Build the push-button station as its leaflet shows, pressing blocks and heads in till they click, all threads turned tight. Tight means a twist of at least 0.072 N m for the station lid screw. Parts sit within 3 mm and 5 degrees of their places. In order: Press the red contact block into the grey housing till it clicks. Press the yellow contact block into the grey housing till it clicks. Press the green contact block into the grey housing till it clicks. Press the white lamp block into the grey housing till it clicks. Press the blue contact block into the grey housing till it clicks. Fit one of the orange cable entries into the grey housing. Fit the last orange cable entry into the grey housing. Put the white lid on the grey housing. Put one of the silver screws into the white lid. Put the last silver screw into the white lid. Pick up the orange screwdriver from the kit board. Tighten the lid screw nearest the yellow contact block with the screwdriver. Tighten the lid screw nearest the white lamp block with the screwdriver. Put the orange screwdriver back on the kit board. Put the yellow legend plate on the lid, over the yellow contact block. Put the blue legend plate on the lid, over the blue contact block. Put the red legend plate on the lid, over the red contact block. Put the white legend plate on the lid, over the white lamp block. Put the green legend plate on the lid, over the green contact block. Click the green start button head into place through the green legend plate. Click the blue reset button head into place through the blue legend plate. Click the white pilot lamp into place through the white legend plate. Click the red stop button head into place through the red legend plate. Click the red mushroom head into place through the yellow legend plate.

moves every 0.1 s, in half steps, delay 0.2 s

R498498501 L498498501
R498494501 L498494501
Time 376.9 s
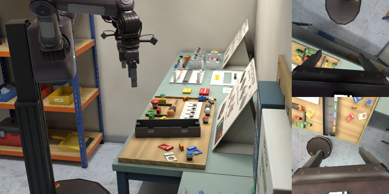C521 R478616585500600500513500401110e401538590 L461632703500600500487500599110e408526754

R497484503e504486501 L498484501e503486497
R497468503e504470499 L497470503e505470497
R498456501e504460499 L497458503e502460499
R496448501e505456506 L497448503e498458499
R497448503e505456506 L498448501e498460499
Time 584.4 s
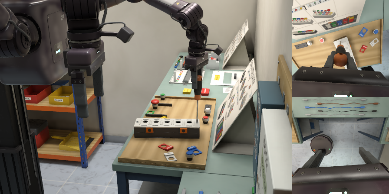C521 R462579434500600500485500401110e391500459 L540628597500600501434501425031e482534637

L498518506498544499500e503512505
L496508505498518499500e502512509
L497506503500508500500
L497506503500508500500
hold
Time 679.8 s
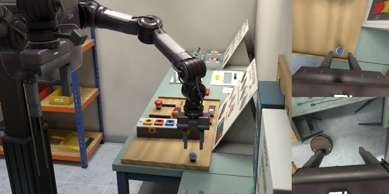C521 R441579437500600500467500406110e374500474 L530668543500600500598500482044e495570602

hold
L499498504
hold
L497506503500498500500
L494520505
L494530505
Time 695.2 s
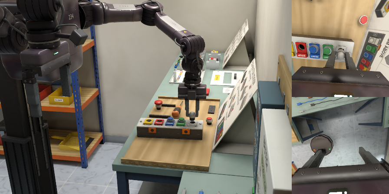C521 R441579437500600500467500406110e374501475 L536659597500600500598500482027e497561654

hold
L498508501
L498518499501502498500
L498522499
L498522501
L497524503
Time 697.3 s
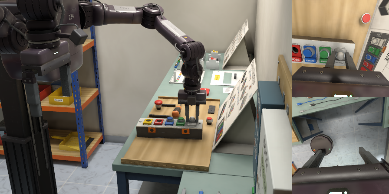C521 R441579437500600500467500406110e374501475 L536665597501600500598499481027e497564653

L498502501
L498506501500500500510
L498506501500500500507
hold
hold
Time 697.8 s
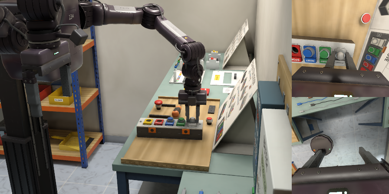C521 R441579437500600500467500406110e374501475 L536666597501600500598499481027e497565652

hold
L497500503
L497496503
L497482503e502488499
L499466504500500500510e502480501
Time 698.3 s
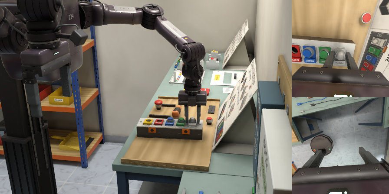C521 R441579437500600500467500406110e374501475 L536666597500600500598500481034e497565652

L505456510e501478504
L513458518
L531476538
L550498556
L562520574
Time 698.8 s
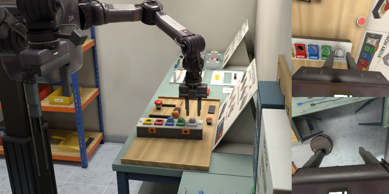C521 R441579437500600500467500406110e375501475 L538657600501600500598499481044e497560655

L567532580
L557536569
L540532549
L523528529
L509524513
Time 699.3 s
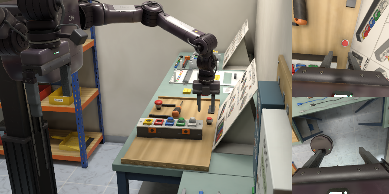C521 R441579437500600500467500406110e374501475 L556665619500600500598500481044e497564653

L501514504
hold
hold
hold
hold
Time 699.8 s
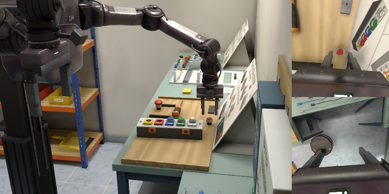C521 R441579437500600500467500406110e374501475 L557669620500600500598500481044e498566651

L498512501
L498526501
L496534501
L498530501
L498518501
L498504501498500499500
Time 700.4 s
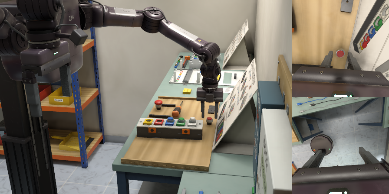C521 R441579437500600500467500406110e374501475 L557674620500600500598500481044e498570649

hold
L496498501500500500460
L496498501500500500460
L498498501500500500460
hold
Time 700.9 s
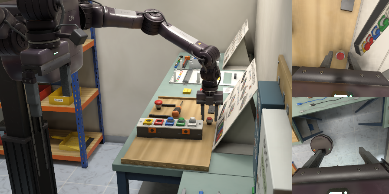C521 R441579437500600500467500406110e374501475 L557676620500600500598500481044e498570649

L498498501500500500464
L498498501
hold
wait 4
L498482501e504488495
L494464500e500476506
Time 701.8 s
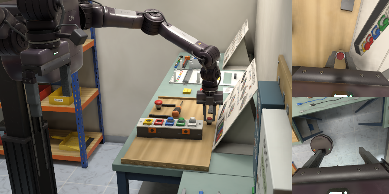C521 R441579437500600500467500406110e374501475 L557676620500600500598500482027e498570649

L478450496
L455444489
L430438482
L407440475
L392450469
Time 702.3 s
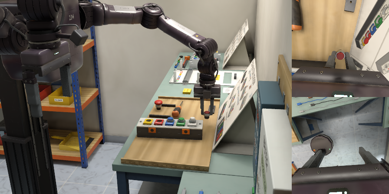C521 R441579437500600500467500406110e374501475 L548663618501600500598499482027e495562660

L385462465e478482540
L381478464
L381490464
L390498468
L410500474
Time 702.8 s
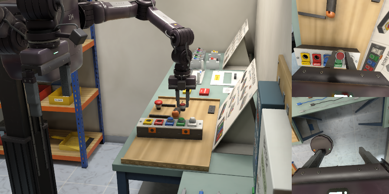C521 R441579437500600500467500406110e375501475 L518654608501600500598499482027e489558671

L434504483
L457512490
L478522496
L492528500
L498520501
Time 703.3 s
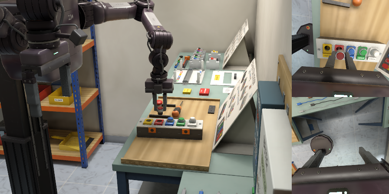C521 R441579437500600500467500406110e375501475 L502657604500600500598500482027e489561671

hold
hold
hold
L499506502
L501516502
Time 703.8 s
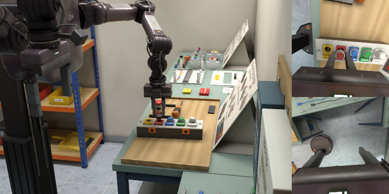C521 R441579437500600500467500406110e375501475 L502659604500600500598500482027e489562671

L501522502e505506489
L499524502e505506489
L498524501e505508491
L498526501e504510493
L498528501
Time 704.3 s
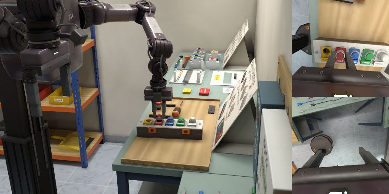C521 R441579437500600500467500406110e375501475 L502664604500600500598500481027e490563669

L499534504
L499532504
L499522504
L497510503
L497500503
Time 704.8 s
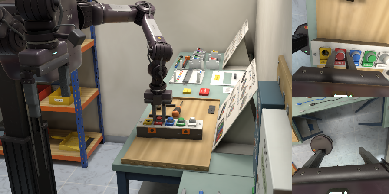C521 R440579437500600500467500406110e375501475 L502666604500600500598499482027e490564669

L497492503
L498486501
L498486501
hold
hold
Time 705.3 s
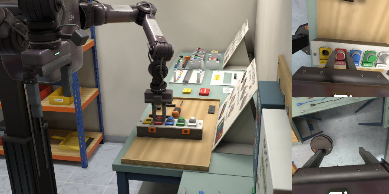C521 R441579437500600500467500406110e375501475 L502665604499600500598501482027e490564669

hold
hold
L500504500
L499510502501498498510
L497508503500500500507
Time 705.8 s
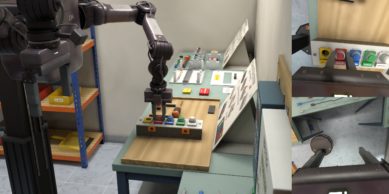C521 R441579437500600500467500406110e375501475 L502665604500600500598500482027e490564669

hold
hold
L499498502
L499488502
L498476501
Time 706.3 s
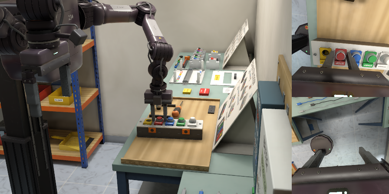C521 R441579437500600500467500406110e375501475 L502666604500600500598500482034e490564669

L498462501
L498452501
L498456501
L497470503
L499484502
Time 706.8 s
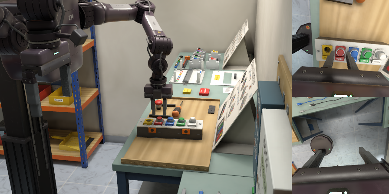C521 R441579437500600500467500406110e375501475 L502657604500600500598500482034e489561671

hold
hold
hold
B500500501
B497505510
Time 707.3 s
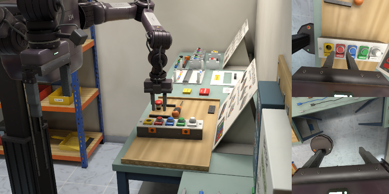C521 R441579437500600500467500406110e375501475 L502655604500600500598500482034e488560672

B491512527
B485520544
B481525555
B479527560
B480525557
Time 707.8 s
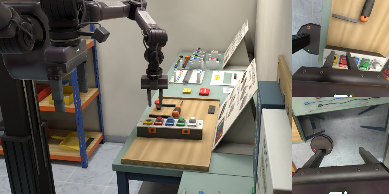C521 R458579457500600500481500402110e384501483 L494655630500600500600500496034e473560692

B484521546
B490513530
B496505513
hold
hold
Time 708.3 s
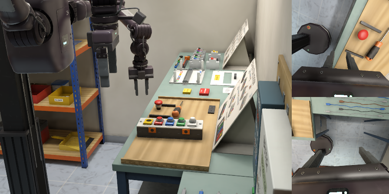C521 R469578476500600500493500400110e396501494 L484655653500600499600500508034e453560714

hold
hold
L493498509
hold
hold
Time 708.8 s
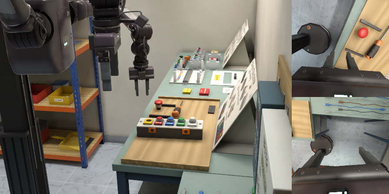C521 R469578475500600500493500400110e395501494 L484654652500600500600500508034e453560714

hold
L509502507500504500520
L519506520500508500500
L534514535500514500500
L546518544500520500500
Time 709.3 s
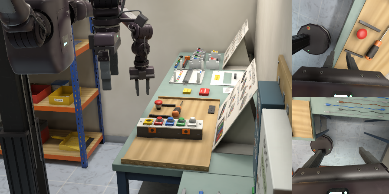C521 R469579474500600500493500400110e395501494 L487655654500600500600500505034e453560714

L556520551500522500500
L558520552500524500500
L546520542500520500500
L531518530501514498500
L516518517501508498500
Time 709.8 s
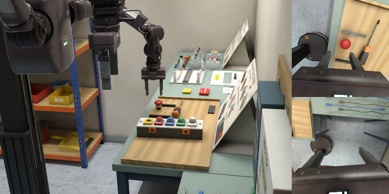C521 R469579475500600500493500400110e395501494 L501661666499600500599501485054e453561714

L506518508
L501510504
hold
hold
L498500499
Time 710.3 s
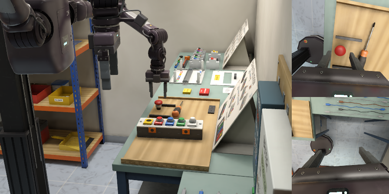C521 R469579475500600500493500400110e395501494 L504665669500600500598500482054e454562713

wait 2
L498514499
L496528501
L496534501
L498532501
L498520501e512504489
